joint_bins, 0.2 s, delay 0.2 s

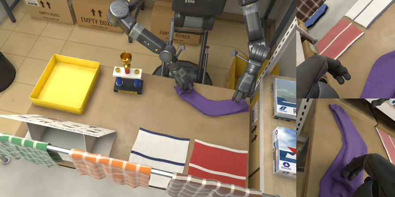R joints 90 33 -112 102 67 -31 24, 465 -26 29, 2 3 -100, 54 84 4, 54, tips 15 12 124, 23 81 125, 6 82 125, -10 40 66, -22 39 60. L joints 42 23 -13 101 32 -95 5, 548 223 127, 0 0 -100, -96 28 0, 44, tips 15 -17 124, 24 -76 125, 6 -76 125, -10 -40 66, -21 -39 59. Torso joints 296. Base. Camera 1293 -111 1173, -53 -7 -84, -14 99 1

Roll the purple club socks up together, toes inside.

126 128 128 127 127 129 128 144 128 128 128 128 128 128 128 128 128 128 128 128 128 128 128 128 128 128 128 128 128 128 117 128 128 128 128 128 128 128 128 128 128 128 128 128 128 128 128 128 128 128
